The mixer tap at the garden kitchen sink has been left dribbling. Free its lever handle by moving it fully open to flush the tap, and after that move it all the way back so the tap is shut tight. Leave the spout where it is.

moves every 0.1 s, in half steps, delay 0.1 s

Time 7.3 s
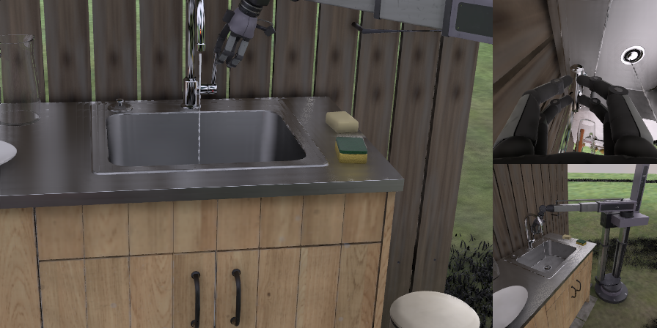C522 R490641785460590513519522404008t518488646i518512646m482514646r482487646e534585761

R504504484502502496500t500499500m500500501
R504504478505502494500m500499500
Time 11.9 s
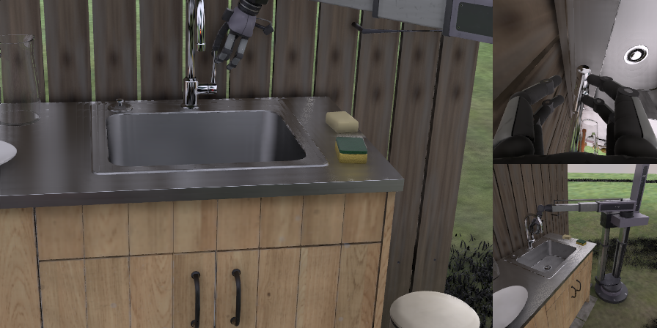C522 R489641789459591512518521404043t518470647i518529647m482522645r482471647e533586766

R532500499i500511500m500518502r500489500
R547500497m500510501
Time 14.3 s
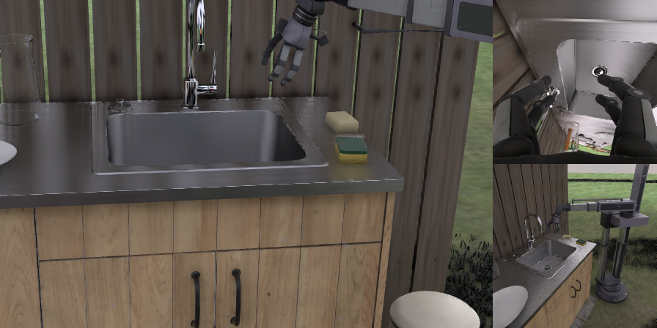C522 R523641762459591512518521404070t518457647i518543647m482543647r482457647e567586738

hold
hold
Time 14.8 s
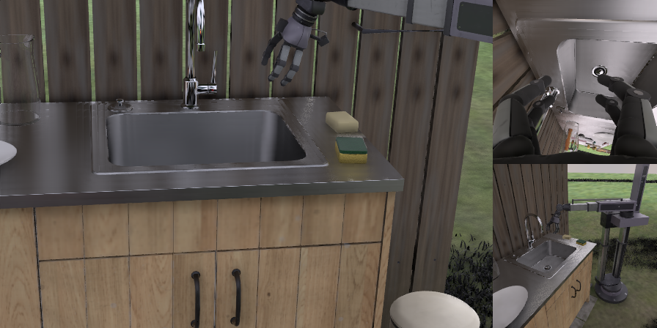C522 R523641762459591512518521404070t518457647i518543647m482543647r482457647e567586738

done
